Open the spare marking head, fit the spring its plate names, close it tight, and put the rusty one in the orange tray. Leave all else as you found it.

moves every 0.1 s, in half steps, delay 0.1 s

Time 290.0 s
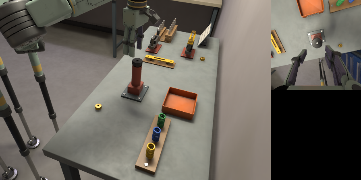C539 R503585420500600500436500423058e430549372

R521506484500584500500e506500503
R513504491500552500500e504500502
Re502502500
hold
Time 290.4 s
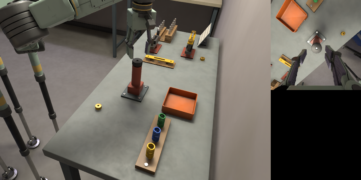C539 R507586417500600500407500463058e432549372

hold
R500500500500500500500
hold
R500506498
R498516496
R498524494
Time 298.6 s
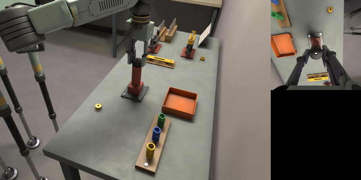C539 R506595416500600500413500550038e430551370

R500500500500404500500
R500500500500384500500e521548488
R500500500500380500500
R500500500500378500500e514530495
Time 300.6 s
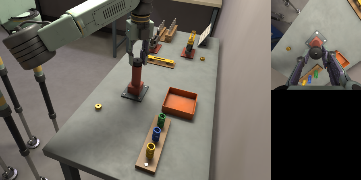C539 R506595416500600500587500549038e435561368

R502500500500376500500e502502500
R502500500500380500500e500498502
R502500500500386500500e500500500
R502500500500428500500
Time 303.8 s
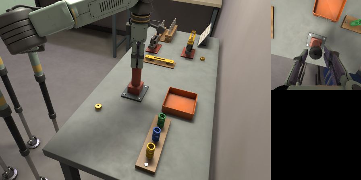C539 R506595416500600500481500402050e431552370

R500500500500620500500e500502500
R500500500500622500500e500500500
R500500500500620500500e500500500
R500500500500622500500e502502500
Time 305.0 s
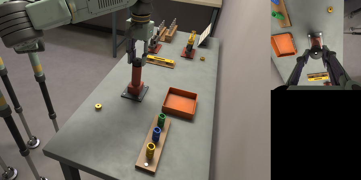C539 R506595416500600500413500550038e429549371

R500500500500448500500
R500500500500404500500e519542486
R500500498500382500500
R500500498500378500500
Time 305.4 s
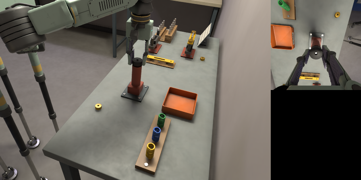C539 R506595416500600500401500516038e431553370

R500500498500378500500
R500500498500380500500e510518497
R500500498500380500500
R500500498498380500500e500498500
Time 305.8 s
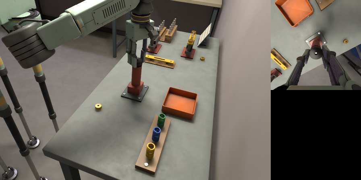C539 R506595417500600500427500432038e434560368

R500500498498380500500e500498500
R500500498500380500500e496494500
R502500498500378500500
R502500498500378498500e498496500
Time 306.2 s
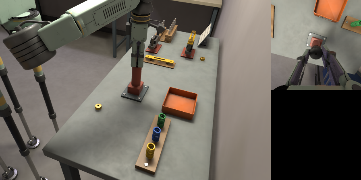C539 R506595417500600500506500400038e435561368

R502500498500376500500e500500500
R502500498500376500500e496494500
R502500498500376500500e502504500
R502500498500376500500e498496500
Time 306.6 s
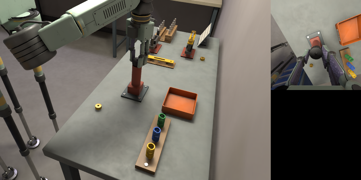C539 R506595416500600500582500442038e435561368

R502500498500380500500e498498500
R502500500500378500500e496494500
R502498500500376500500e500502500
R502496500500380500500e496494500
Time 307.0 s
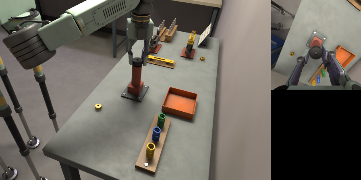C539 R506595416500600500596500529038e435561368

R502494500500378500500e500500500
R502492500500376500500e500494502
R502490500500380500500e506504501
R500488500500386500500e506506501
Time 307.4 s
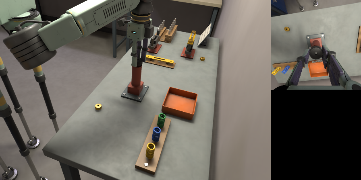C539 R506595416500600500538500593038e435561368

R500488500500428500500e502500502
R500488500500472500500e500494502
Re500492502
hold
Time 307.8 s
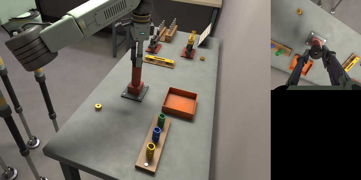C539 R506595416500600500484500599038e436562368

R500490500500500500512
R500494500
R500500500
R500508500
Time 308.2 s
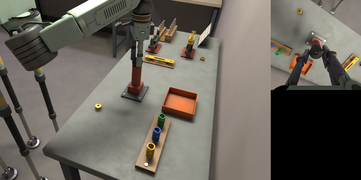C539 R506594416500600500483500599042e436562368

R500506500500510500500
R500502500500550500500
R500500500500594500500
R500500500500618500500
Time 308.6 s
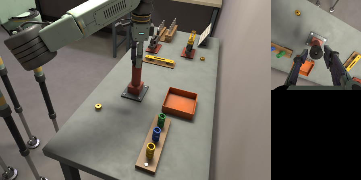C539 R506595416500600500499500600050e435561368

R500498500500620498500e477454510
R500498500500622498500e481464508
R500500500500622500500e490484505
R500502500502622500500e500502500
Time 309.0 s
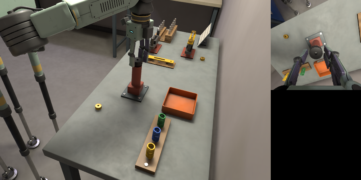C539 R506595416500600500576500565050e431553370

R500500500500620500500e498498500
R500498500500622500500e500502498
R500498500500622500500e500500500
R500500500500624500500e498502498
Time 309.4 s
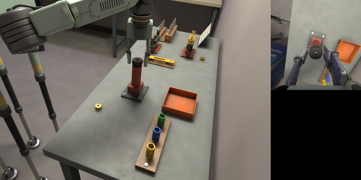C539 R506595416500600500598500482050e431552370

R500500500500620500500e500502498
R500500500500620500500e498498500
R500500500500620500500e500502500
R500500500500620500500e498498500
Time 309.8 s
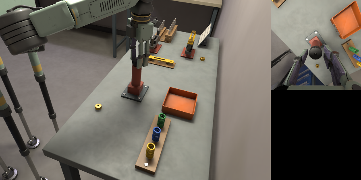C539 R506595416500600500546500411050e431552370

R500500500500624500500e500502498
R500500500500622500500e502502500
R500500500500622500500e500500500
R500500500500620500500e500500500
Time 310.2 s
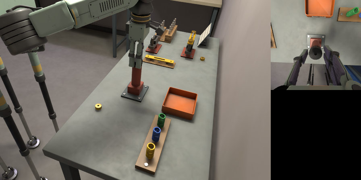C539 R506595416500600500458500409050e431553370

R500500500500622500500e498496502
R500500500500622500500e502502500
R500500500500620500500e502500500
R500500500500624500500e502500500
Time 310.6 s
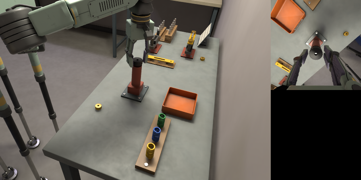C539 R506595416500600500403500474050e431552370

R500500500500616500460
R500500500500572500460
R500500500500528500460
R500500500500504500460
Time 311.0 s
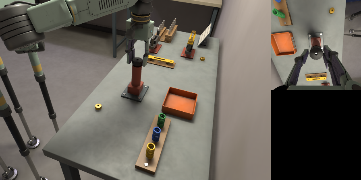C539 R506595416500600500412500548043e430550371

R500500500500500500490
R500500500500498500490
R500500500500490500490
R500500500500450500500
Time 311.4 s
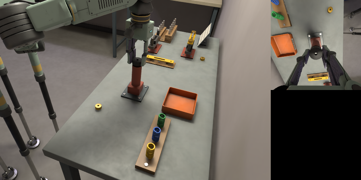C539 R506595416500600500413500549038e429550371

R500500500500406500500e519542488
R500500500500382500500
R500500500500376500500
R500500500500376500500
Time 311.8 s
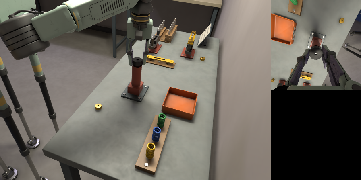C539 R506595416500600500400500495038e432556369

R500500500500380500500e508514497
R500500500500380500500e504506500
R500500500500380500500e500498500
R500500500500378500500e502502500
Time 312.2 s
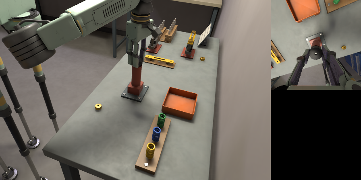C539 R506595416500600500443500418038e435561368

R500500498500378500500e498496500
R500500498500378500500e502504500
R500500498500380500500e498498500
R500500498500380500500e496494500
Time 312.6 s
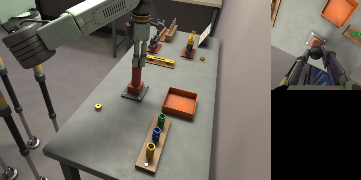C539 R506595417500600500529500404038e435561368

R500500498500378500500e498496500
R500500498500380500500e500500500
R500500498500380500500e500502500
R502500498500376500500e500502500
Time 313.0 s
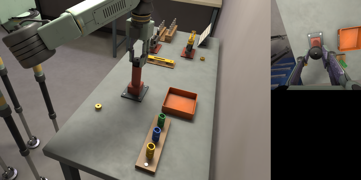C539 R506595417500600500592500462038e435561368

R502500498500380500500e500500500
R502498498500380500500e500500500
R502496498500376500500e500500500
R502494498500378500500e500498500
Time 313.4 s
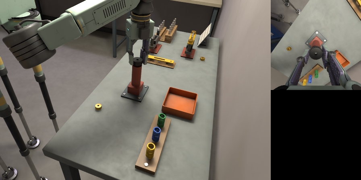C539 R506595417500600500587500549038e435561368

R502492498500380500500e498496500
R502490498500376500500e500496502
R502488500500386500500e500494502
R502488500500428498500e500494502
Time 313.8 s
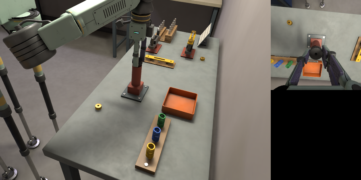C539 R506594416499600500516500599038e435561368

R502488500500474498500
hold
hold
R502494500500502498512
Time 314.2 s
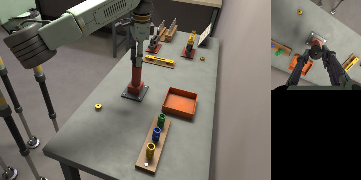C539 R506594416499600500484500599038e435561368

R502500500
hold
R500504500500508500500
R500502500500550500500
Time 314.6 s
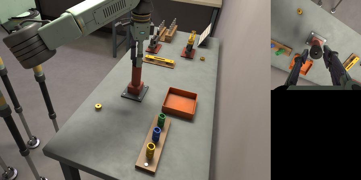C539 R506594416500600500484500599050e435561368

R500500500500594500500
R500500500500618500500
R498500500502622500500
R500500500502622498500e486476505
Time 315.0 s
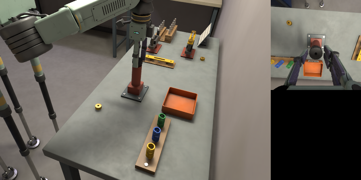C539 R506595416500600499540501592050e433556369

R500498500500622500500e492488503
R500500500500624500500e498498500
R500500500500622500500e500504498
R500500500500620500500e498498500
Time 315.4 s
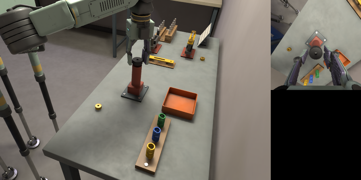C539 R506595416500600500597500525050e431552370

R500500500500622500500e500502500
R500500500500624500500e498498500
R500500500500622500500e500502498
R500500500500620500500e498500498
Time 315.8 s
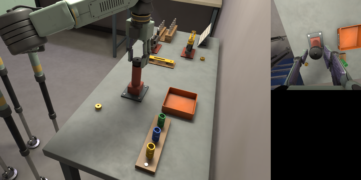C539 R506595416500600500580500440050e431552370

R500500500500620500500e498500500
R500500500500622500500e500502500
R500500500500622500500e498496500
R500500500500622500500e500502498
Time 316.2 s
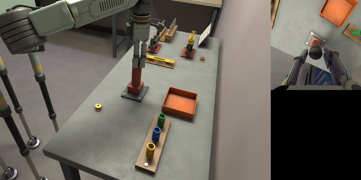C539 R506595416500600500504500400050e431553370

R500500500500622500500e500500500
R500500500500622500500e500500500
R500500500500624500500e502502500
R500500500500624500500e500498502
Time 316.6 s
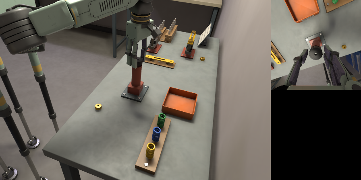C539 R506595416500600500424500435050e431552370

R500500500500622500500e502502500
R500498500500620500500e498492502
R500500500500612500460
R500500500500572500460
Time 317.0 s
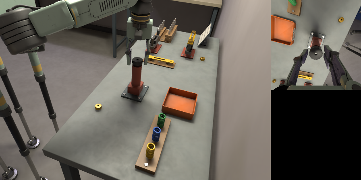C539 R506595416500600500402500519050e431552370

R500500500500528500460
R500500500500504500460
R500500498500500500490
R500500500500500500490
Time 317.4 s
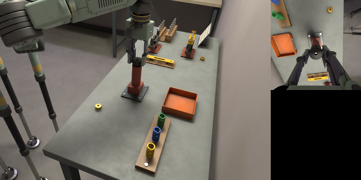C539 R506595416500600500413500550038e429548371

R500500500500500500490
hold
R500500500500490500500
R500500500500450500500
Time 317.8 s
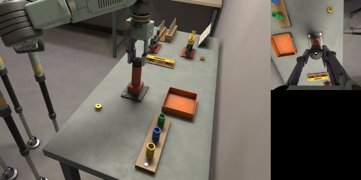C539 R506595416500600500413500550038e429548371

R500500500500406500500
R500500500500382500500e523548486
R500500500500378500500
R500500500500380500500
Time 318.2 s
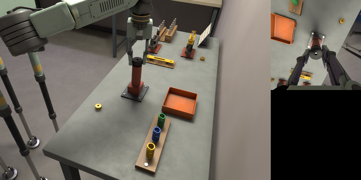C539 R506595416500600500400500493038e432555369

R500500500500378500500e514524497
R500500498500376500500e508512499
R500500498500376500500e500500500
R500500498500376500500e502502500
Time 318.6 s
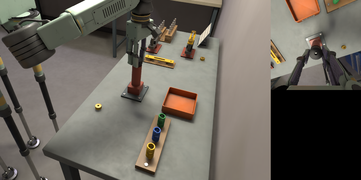C539 R506595416500600500442500418038e435561368

R500500500500380500500e500500500
R500500500500378500500e502504500
R500500498500378500500e498498500
R500500498500376500500e500500500
